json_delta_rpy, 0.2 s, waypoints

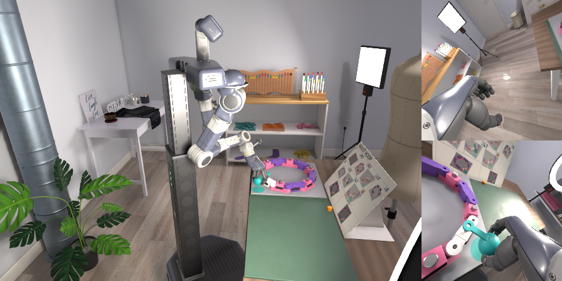R 261 -128 76, 0 0 -100, 26 -97 0, 48, tips 15 15 124, 24 77 125, 6 77 125, -10 42 56, -22 42 51. L 303 471 211, 0 0 -100, -100 -8 0, 49, tips 15 -15 124, 21 -79 125, 4 -79 125, -12 -79 122, -28 -81 109. Base. Camera -400 -1278 849, 31 87 -38, 94 -35 -4

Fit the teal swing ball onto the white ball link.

{"right": {"position": {"x": 0.3, "y": -1.1, "z": -0.3}, "grip": 0.35, "thumb": {"thumb_x": 1.5, "thumb_y": 28.9, "thumb_z": -7.0}, "index": {"index_x": -1.6, "index_y": -15.6, "index_z": -3.1}, "middle": {"middle_x": 0.1, "middle_y": -14.4, "middle_z": -4.1}, "ring": {"ring_x": -0.1, "ring_y": 0.2, "ring_z": -0.1}, "little": {"little_x": 0.4, "little_y": 0.0, "little_z": -0.1}}, "left": {"position": {"x": -0.2, "y": -0.2, "z": 0.2}, "rotation": {"roll": 0.0, "pitch": 0.0, "yaw": -0.1}, "grip": 0.50, "thumb": {"thumb_x": 0.1, "thumb_y": -0.4, "thumb_z": 0.2}, "index": {"index_x": 0.0, "index_y": -0.3, "index_z": 0.1}, "middle": {"middle_x": 0.0, "middle_y": 1.4, "middle_z": -0.4}, "ring": {"ring_x": 0.0, "ring_y": 0.2, "ring_z": 0.0}, "little": {"little_x": 0.1, "little_y": 0.1, "little_z": 0.0}}, "base": {"forward": 0.5, "left": 0.0, "turn_left": 0.0}}
